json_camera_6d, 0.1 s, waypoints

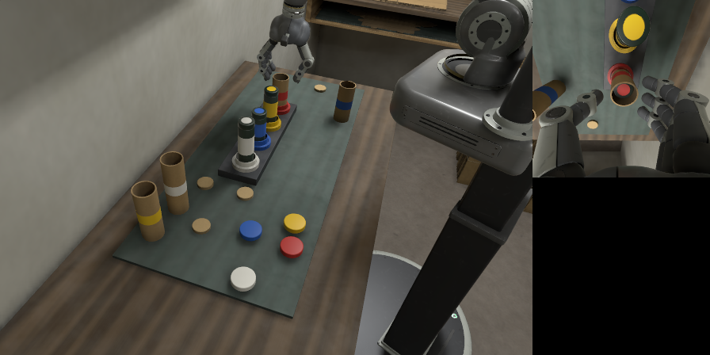R 53 -320 1194, -11 72 68, -96 -27 13, 66, tips 0 -43 176, 30 43 178, 0 46 178, -30 43 178. Base. Camera 720, 5 -74 -67
{"arm": {"position": [0.053, -0.320, 1.194], "rotation": [-0.275, 0.637, -0.720, -0.955, -0.266, 0.129], "gripper": 0.066, "thumb": [0.000, -0.043, 0.176], "index": [0.030, 0.043, 0.178], "middle": [0.000, 0.046, 0.178], "ring": [-0.030, 0.043, 0.178]}, "base": [0.000, 0.000, 0.000]}

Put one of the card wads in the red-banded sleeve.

{"arm": {"position": [0.070, -0.347, 1.194], "rotation": [-0.275, 0.635, -0.722, -0.956, -0.259, 0.137], "gripper": 0.064, "thumb": [0.000, -0.044, 0.175], "index": [0.030, 0.042, 0.178], "middle": [0.000, 0.044, 0.178], "ring": [-0.030, 0.042, 0.178]}, "base": [0.001, 0.000, 0.000]}
